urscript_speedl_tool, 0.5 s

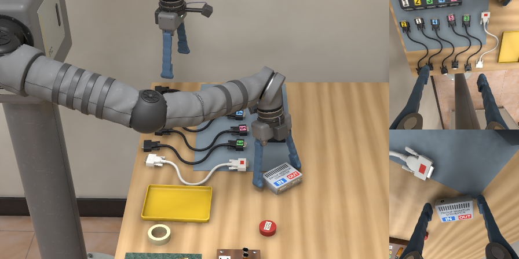R 178 1103 1320, 12 98 -17, 82 0 57, 116. L -84 887 1546, 0 100 0, -31 0 -95, 124. Camera 1126, -2 59 81, 100 4 0

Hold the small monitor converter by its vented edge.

speedl(in_tool([-0.001, 0.001, -0.012, 0.00, 0.00, -0.01]), a=5) # right
rq_move(91) # right
speedl(in_tool([0.005, 0.002, 0.004, 0.00, 0.00, -0.01]), a=5) # left
rq_move(0) # left
